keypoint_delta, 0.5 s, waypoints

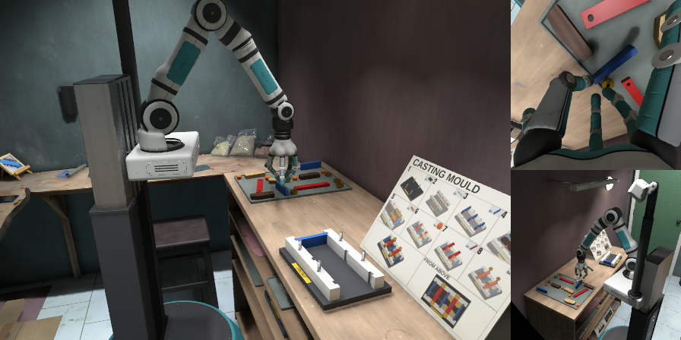R 89 497 1348, 0 100 -1, 98 0 22, 21, tips 0 -19 147, 112 -36 130, 11 15 146, -11 15 147, -113 -37 129. Base. Camera 584, -1 33 94, 100 3 0

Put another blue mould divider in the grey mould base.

R495528537508500499496500505t500499500i500500500m500499500r500499500l500500500 B500500501
